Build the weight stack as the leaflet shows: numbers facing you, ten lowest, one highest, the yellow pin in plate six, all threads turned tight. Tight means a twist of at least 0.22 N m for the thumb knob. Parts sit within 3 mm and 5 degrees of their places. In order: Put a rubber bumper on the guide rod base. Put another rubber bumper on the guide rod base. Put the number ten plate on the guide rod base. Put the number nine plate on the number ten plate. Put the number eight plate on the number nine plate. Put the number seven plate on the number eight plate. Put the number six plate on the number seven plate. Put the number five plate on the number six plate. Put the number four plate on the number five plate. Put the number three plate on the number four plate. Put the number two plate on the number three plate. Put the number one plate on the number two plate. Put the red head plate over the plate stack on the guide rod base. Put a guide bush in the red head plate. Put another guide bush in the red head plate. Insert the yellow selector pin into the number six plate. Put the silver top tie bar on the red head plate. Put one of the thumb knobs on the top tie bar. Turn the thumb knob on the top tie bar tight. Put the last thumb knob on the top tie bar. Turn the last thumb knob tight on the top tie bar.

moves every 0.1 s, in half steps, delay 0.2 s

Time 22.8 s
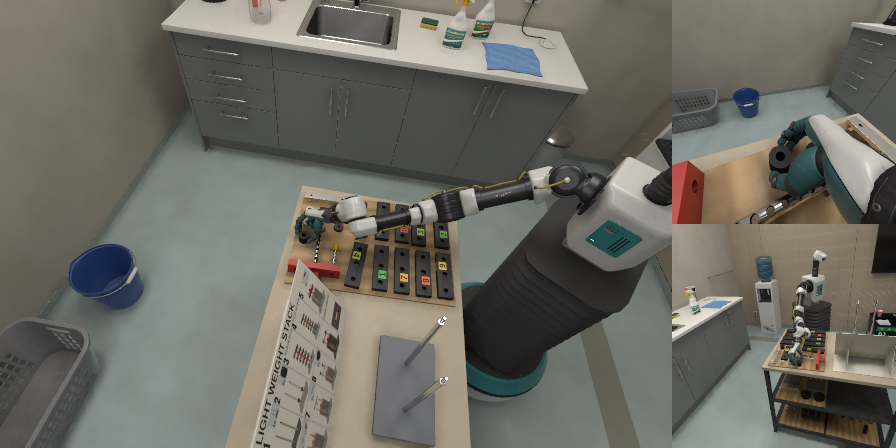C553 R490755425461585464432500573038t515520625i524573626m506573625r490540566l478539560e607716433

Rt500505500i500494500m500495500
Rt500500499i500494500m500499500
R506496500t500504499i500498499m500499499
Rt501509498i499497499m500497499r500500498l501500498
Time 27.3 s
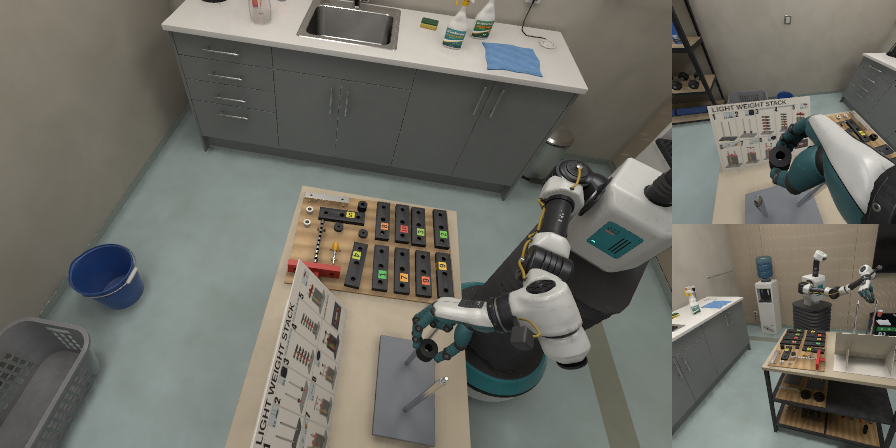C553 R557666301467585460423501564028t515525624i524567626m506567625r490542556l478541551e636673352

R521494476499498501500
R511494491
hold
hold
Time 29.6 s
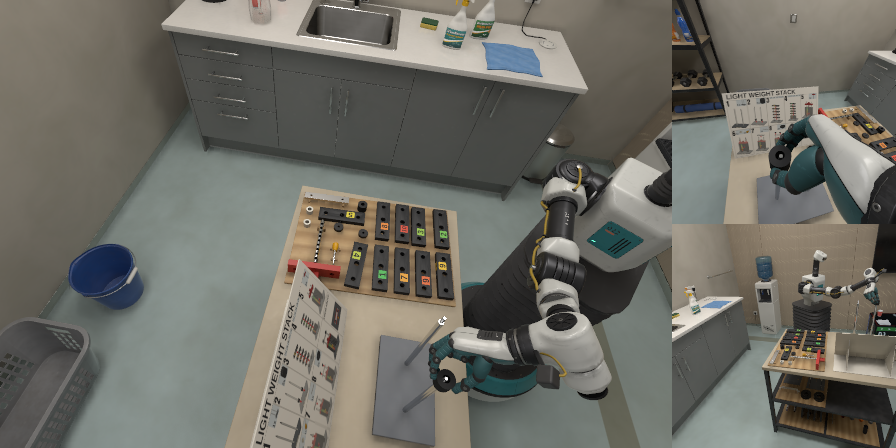C553 R564674291467585459422500563028t515524624i524567626m506568625r490542556l478541551e641675349

R504496499
hold
hold
R503516500
R503540500
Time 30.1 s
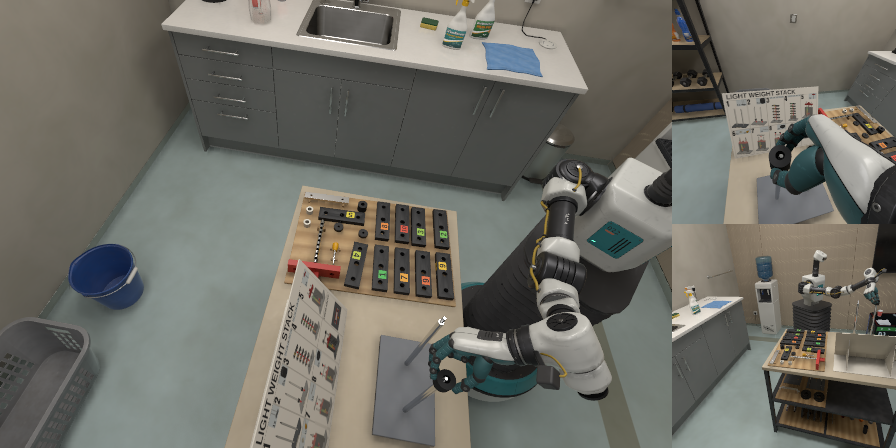C553 R564674291467585459422500563028t515524624i524567626m506568625r490542556l478541551e641675349

R504572499
R503592497
R501608499
R503612500
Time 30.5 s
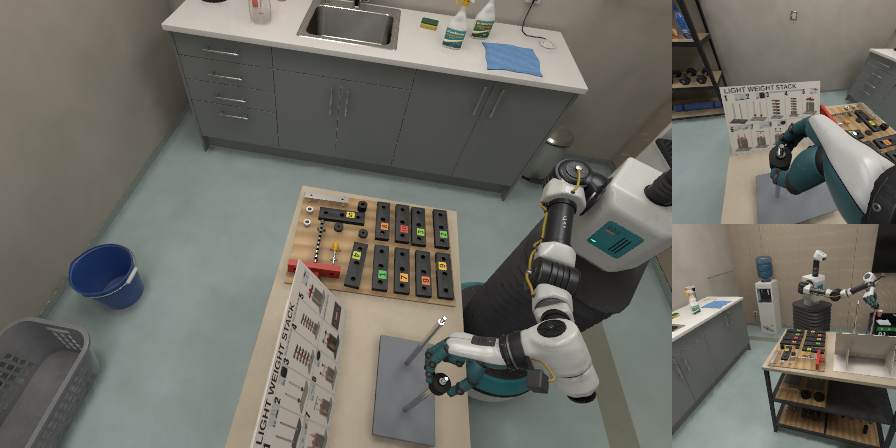C553 R564683291467585459422500563028t515524624i524568626m506568625r490542556l478541551e642681350

R504616499
R504616499
R503614500
R503612500
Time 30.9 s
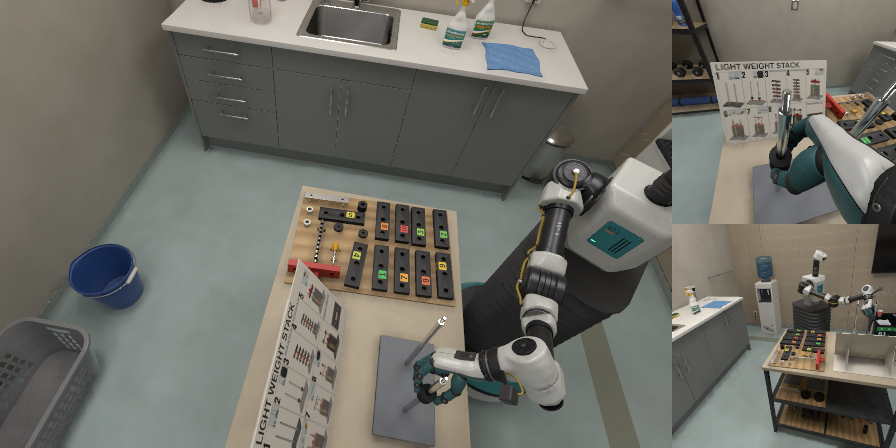C553 R564707291467585459422500563029t515524624i524567626m506568625r490542556l478541551e645697352

R501612499
R501610499
R503602500
R503590500t503511498i499493498r500501500l500501500
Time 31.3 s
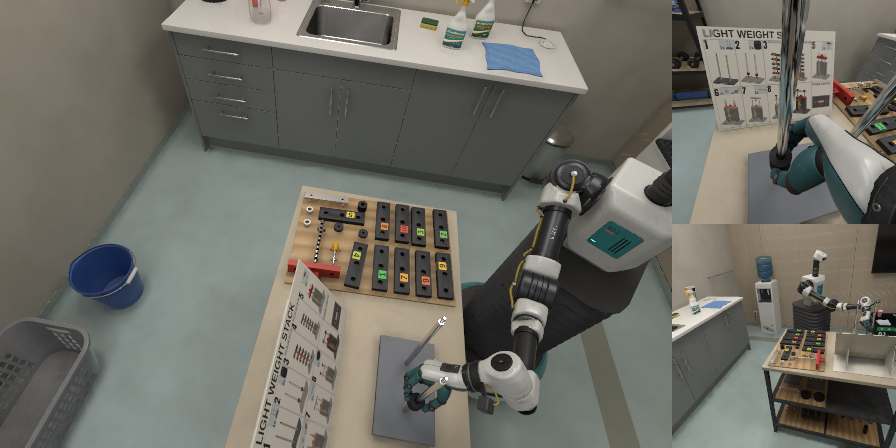C553 R564730291467585459422500563029t515524624i524567626m506568625r490542556l478541551e648707356

R501566499
R504548499
R504532499
R503524500
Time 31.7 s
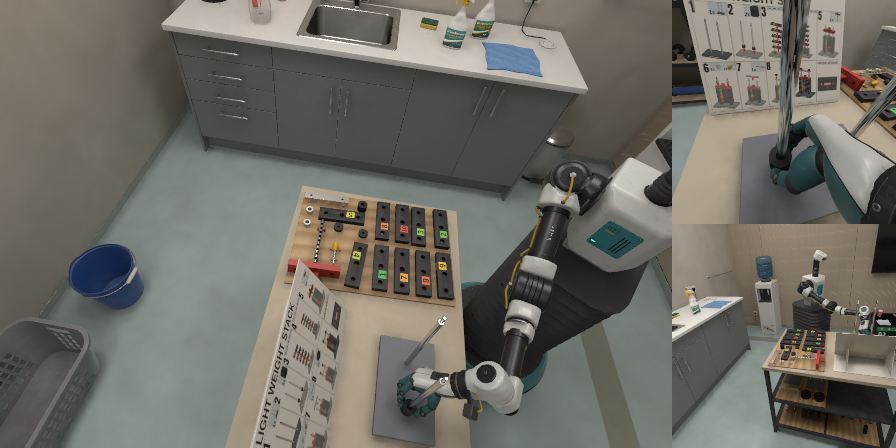C553 R564747291467585459422500563029t515524624i524567626m506568625r490543556l478542551e648713358

hold
hold
hold
R503496500
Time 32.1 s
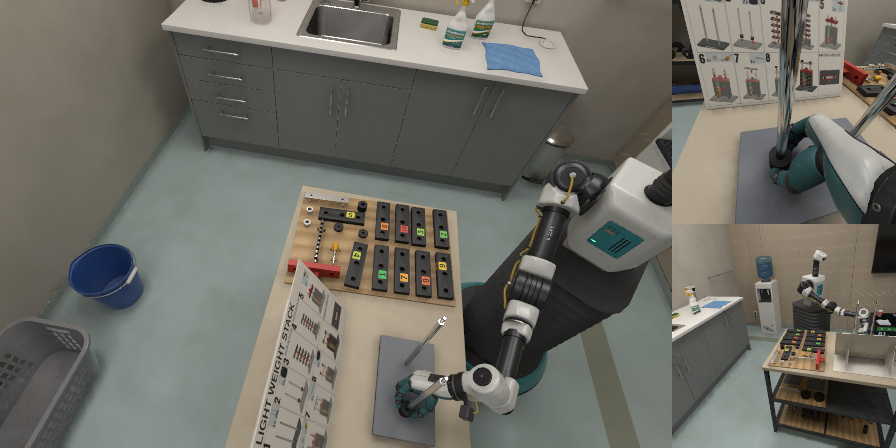C553 R564752291467585459422500563029t516524624i524567626m506568625r490543556l478542551e648713359

hold
hold
hold
R503496500
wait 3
Rm500496499
Rt501505499i499497499m500498499
Rt500499500i500501500m500501500
Rt500497500i500502500m500502500
Rt500496500i500504500m500504500
Rt500491500i500511500m500510500r500499502l500499502
Rt500493500i500509500r500497504l500499503
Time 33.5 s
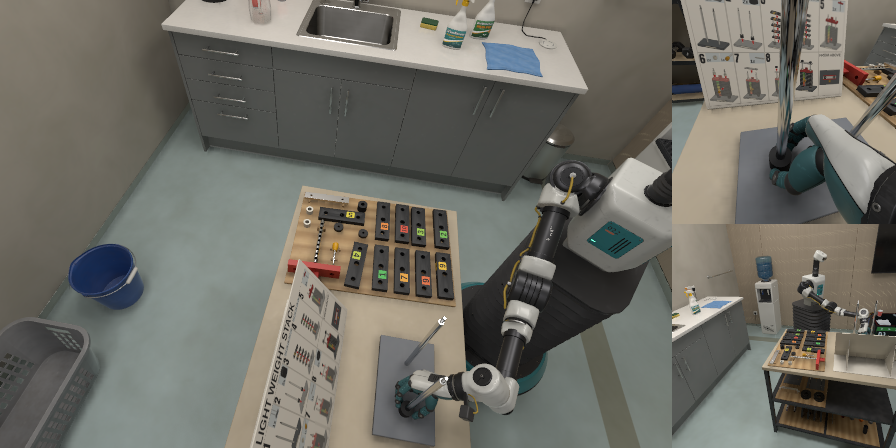C553 R564752291467585459422501563033t516522624i524570626m506570625r490543556l478542551e648714359

Ri500505500m500505500r500498506l501498505
Rr500499504l500499503
Rl501498503
Rr500500502l501498503
